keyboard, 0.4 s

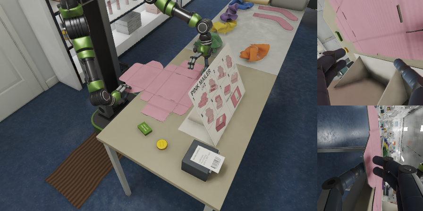R -222 833 913, 51 21 84, 11 -98 18, 9, tips 0 -14 145, 12 13 147, -12 12 147. L 178 743 957, -40 64 -65, 71 67 22, 88, tips 0 53 145, 12 -52 147, -12 -52 147. Base. Camera 1597, -4 73 68, 100 5 0

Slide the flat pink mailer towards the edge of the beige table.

R> r2 w1 x9 thumb 0 4 0 index 0 -4 0 middle 0 -4 0 L> x1
